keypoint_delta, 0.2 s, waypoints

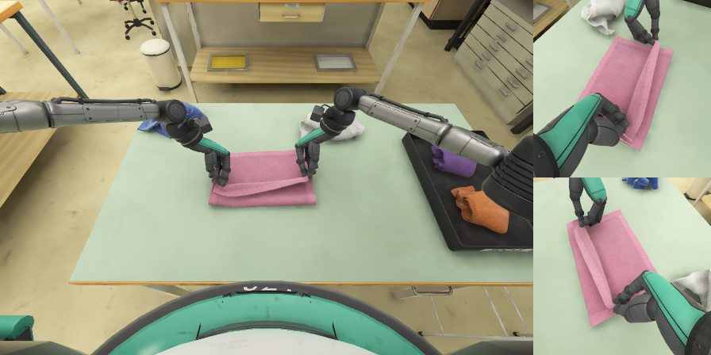R 117 524 353, 3 78 -62, -67 48 57, 0, tips 16 39 125, 22 52 126, 8 52 126, -13 47 122, -28 49 109. L -132 527 325, 3 79 -62, -63 -46 -62, 0, tips 15 -50 120, 21 -54 125, 3 -58 126, -13 -49 122, -27 -51 109. Base. Head 0 54. Camera 1372, 0 84 54, 100 0 0

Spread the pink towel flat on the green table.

R499510510502496496502497495t505543474i496475487m496487493r500500500l500500500 L500509507500496496500497495t506474484i499519491m502513494r500500500l500500500 B500500500
